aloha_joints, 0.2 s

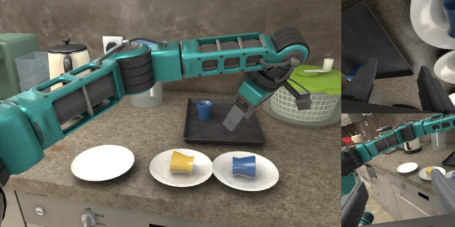R joints 47 21 -10 106 -60 88 -31, 377 -64 1172, -29 96 -7, 96 28 -4, 94. L joints 100 35 -94 59 -108 112 -47, 559 380 1024, -11 47 -88, -91 -40 -10, 61. Torso joints 163. Camera 179 -118 1318, 35 84 -42, 92 -39 -1
[1.749, 0.613, -1.643, 1.034, -1.889, 1.958, -0.822, 0.65, 0.824, 0.359, -0.169, 1.846, -1.049, 1.536, -0.537, 1.00, 0.163]

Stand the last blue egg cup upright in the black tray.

[1.784, 0.523, -1.730, 0.969, -1.715, 1.969, -0.632, 0.65, 0.822, 0.359, -0.169, 1.846, -1.050, 1.536, -0.539, 1.00, 0.164]
